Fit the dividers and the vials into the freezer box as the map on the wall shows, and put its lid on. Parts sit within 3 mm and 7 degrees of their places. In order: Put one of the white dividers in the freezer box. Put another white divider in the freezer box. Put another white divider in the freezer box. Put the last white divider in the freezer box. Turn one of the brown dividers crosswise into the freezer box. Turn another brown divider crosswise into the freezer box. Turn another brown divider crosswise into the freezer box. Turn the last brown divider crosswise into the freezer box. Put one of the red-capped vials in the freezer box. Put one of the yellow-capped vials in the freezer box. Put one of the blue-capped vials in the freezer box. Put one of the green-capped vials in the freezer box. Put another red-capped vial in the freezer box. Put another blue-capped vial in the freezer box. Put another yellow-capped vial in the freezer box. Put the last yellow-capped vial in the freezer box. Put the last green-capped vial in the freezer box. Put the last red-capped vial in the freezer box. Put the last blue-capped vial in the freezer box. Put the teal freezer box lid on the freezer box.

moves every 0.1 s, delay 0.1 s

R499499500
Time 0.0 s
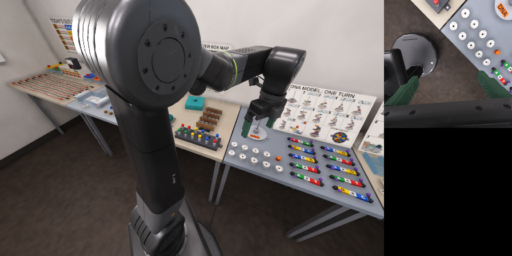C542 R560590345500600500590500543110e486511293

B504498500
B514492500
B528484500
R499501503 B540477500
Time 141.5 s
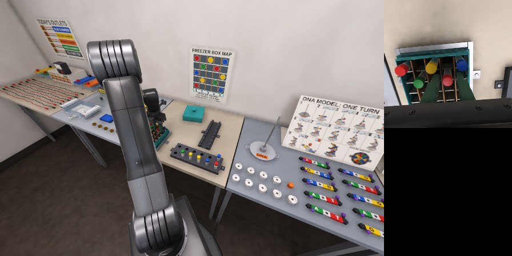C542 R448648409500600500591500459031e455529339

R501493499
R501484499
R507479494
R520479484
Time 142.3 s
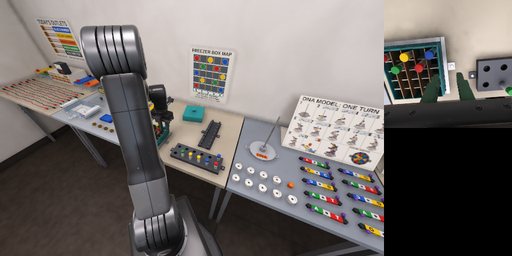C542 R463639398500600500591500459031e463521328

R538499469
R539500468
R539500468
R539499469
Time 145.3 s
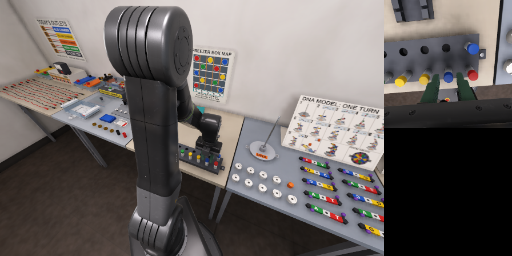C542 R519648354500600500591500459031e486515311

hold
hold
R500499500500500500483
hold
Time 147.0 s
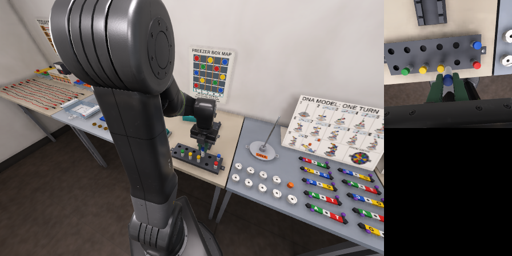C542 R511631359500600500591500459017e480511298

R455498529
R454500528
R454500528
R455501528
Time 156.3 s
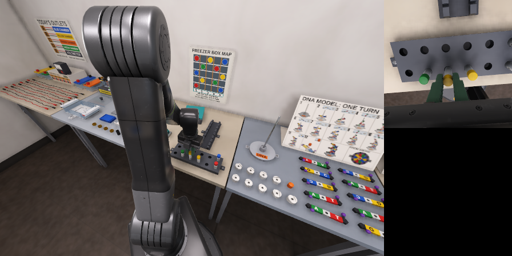C542 R498646363500600500591500459017e478514312

R488464509
R476468519
R466480527
R461492531
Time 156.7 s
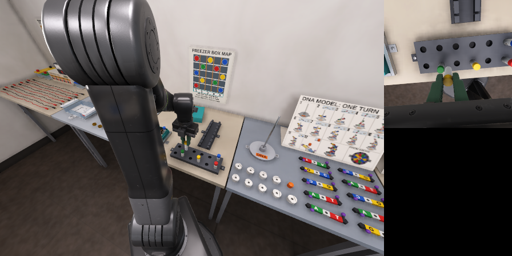C542 R492633368500600500591500459017e475512302

R459498533
R458499533
R458500533
R459501533
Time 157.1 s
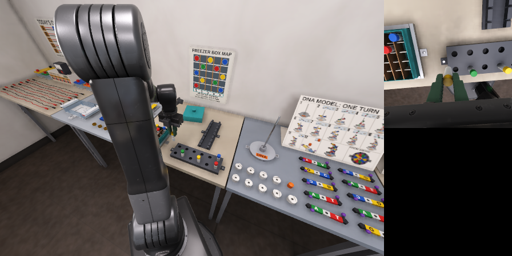C542 R473630384500600499591499459017e471514310

R460502532
R461502530
R469505524
R479507516
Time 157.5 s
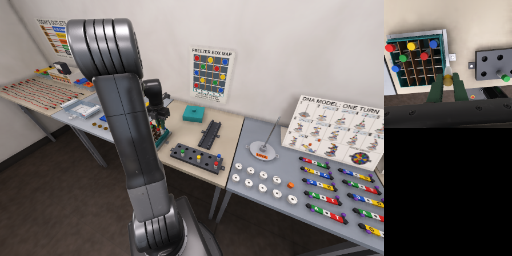C542 R455631398500600499591499459017e463518321

R490508508
R497508502
hold
hold
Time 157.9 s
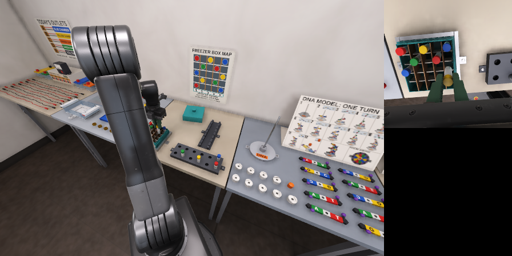C542 R451635401500600500591500459017e460521327

hold
hold
hold
R501500498
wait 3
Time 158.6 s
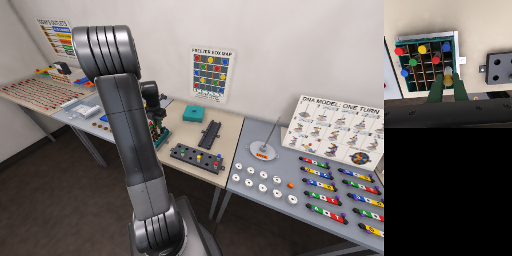C542 R451635401500600500591500459017e460521327

R500507499
R500515500
R500522500
R501525499
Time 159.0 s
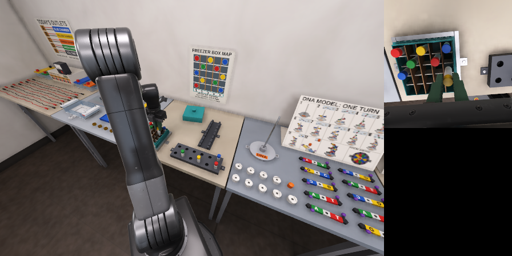C542 R451640401500600500591500459017e459522329

R501521499
R500514499
hold
R500501499
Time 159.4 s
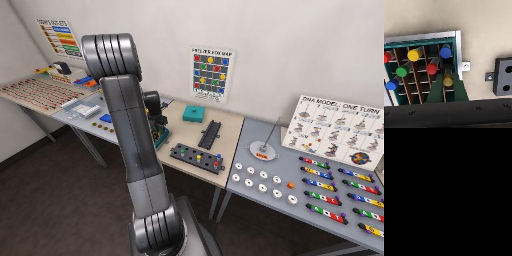C542 R452648401500600500591500459017e457525334

hold
hold
R500500499500500500514
hold
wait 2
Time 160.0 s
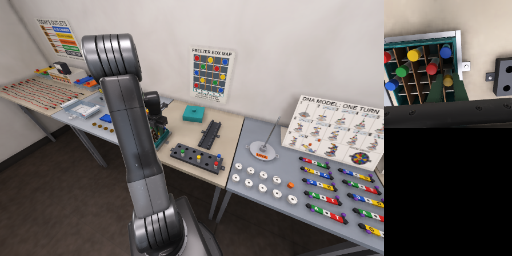C542 R451648401500600500591500459017e457526334

hold
hold
R500493499
R500484499501500500500
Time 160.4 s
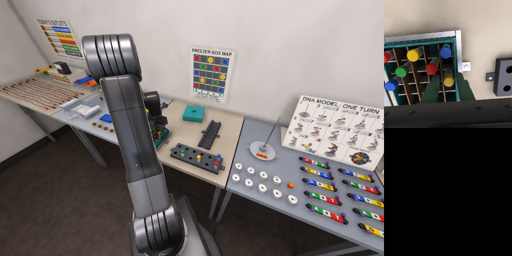C542 R451648401500600499591500459031e457526334

R508479493
R522479483
R534484475
R539492470
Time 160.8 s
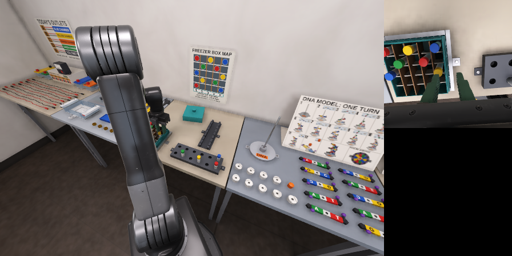C542 R458640396500600500591500459031e461521327

R541497469
R542499469
R542499468
R541500468
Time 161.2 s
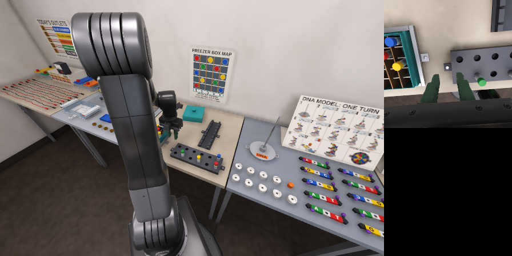C542 R476639383499600501591501459031e469516317

R541500469
R541500469
R541500469
R540502470
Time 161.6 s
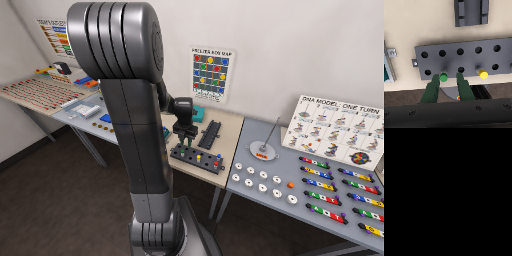C542 R494639369499600501591501459031e476513308

R535505474
R526509480
R515510488
R506510495
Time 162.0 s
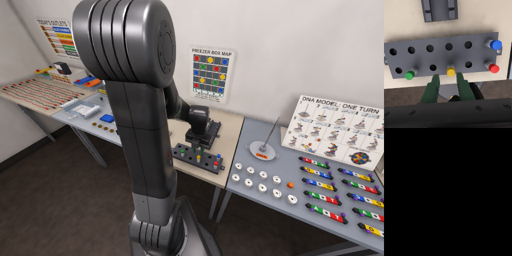C542 R508642359499600501591501459031e480513305

R501507500
hold
hold
hold
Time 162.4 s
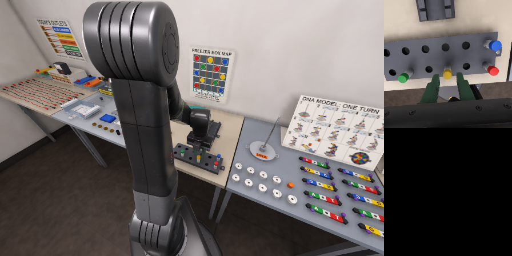C542 R509644359500600500591500459031e481513308

hold
hold
R499500500
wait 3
R499506500
R499512500
R499513499
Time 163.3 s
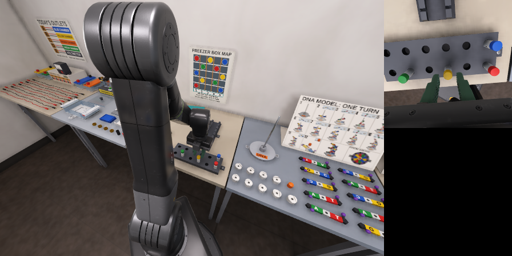C542 R508645359500600500591500459031e481514309

R499511499
R499506499
R500502500
hold
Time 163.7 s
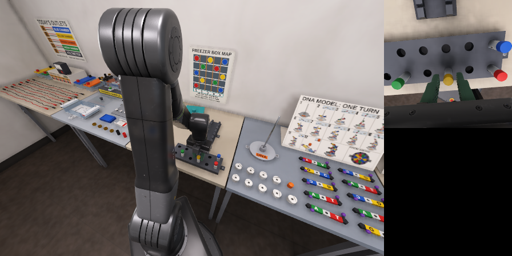C542 R508650359500600500591500459031e482515313

R500499500500500500483
R499499499
hold
hold
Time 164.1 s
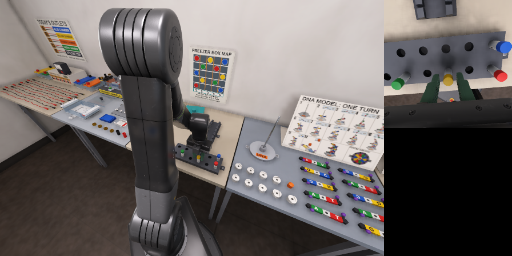C542 R508650359500600500591500459031e482515313

hold
hold
R500499500
R500493500
R500486500
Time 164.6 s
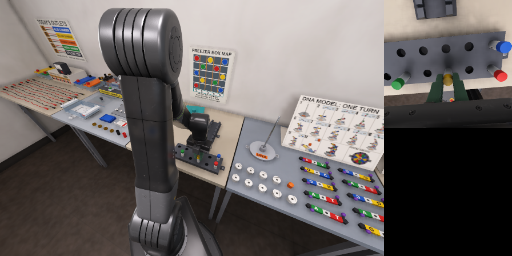C542 R508650359500600500591500459017e482515313

R499475499
R497467500
R487465506
R475469514
